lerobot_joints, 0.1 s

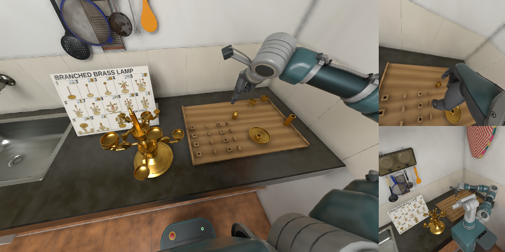R joints 112 72 -97 121 68 -83 83, 513 -273 232, 9 14 -99, 86 -51 0, 42, tips 15 8 125, 15 85 126, 6 44 74, -10 40 66, -21 39 59. Torso joints 722. Base. Head -10 50. Camera 128 -19 543, 63 -11 -77, -18 -98 0
{"j1.pos": 112.4, "j2.pos": 72.0, "j3.pos": -97.3, "j4.pos": 121.0, "j5.pos": 67.6, "j6.pos": -83.5, "j7.pos": 82.8, "grip.pos": 43, "thumb_x.pos": 15.3, "thumb_y.pos": 7.8, "thumb_z.pos": 124.5, "index_x.pos": 15.3, "index_y.pos": 85.5, "index_z.pos": 125.5, "middle_x.pos": 6.0, "middle_y.pos": 43.5, "middle_z.pos": 74.0, "ring_x.pos": -9.7, "ring_y.pos": 40.0, "ring_z.pos": 66.0, "little_x.pos": -21.1, "little_y.pos": 39.3, "little_z.pos": 59.4, "t1.pos": 722.0, "forward.pos": 0.0, "left.pos": 0.0, "turn_left.pos": 0.0, "pan.pos": -10.1, "tilt.pos": 50.0}

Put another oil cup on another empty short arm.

{"j1.pos": 110.0, "j2.pos": 74.7, "j3.pos": -99.7, "j4.pos": 112.4, "j5.pos": 64.7, "j6.pos": -76.9, "j7.pos": 79.1, "grip.pos": 43, "thumb_x.pos": 15.2, "thumb_y.pos": 7.9, "thumb_z.pos": 124.5, "index_x.pos": 15.3, "index_y.pos": 85.6, "index_z.pos": 125.6, "middle_x.pos": 6.0, "middle_y.pos": 43.2, "middle_z.pos": 73.7, "ring_x.pos": -9.7, "ring_y.pos": 39.9, "ring_z.pos": 66.1, "little_x.pos": -20.8, "little_y.pos": 39.4, "little_z.pos": 59.4, "t1.pos": 721.3, "forward.pos": -0.2, "left.pos": 0.1, "turn_left.pos": 0.0, "pan.pos": -10.1, "tilt.pos": 50.0}
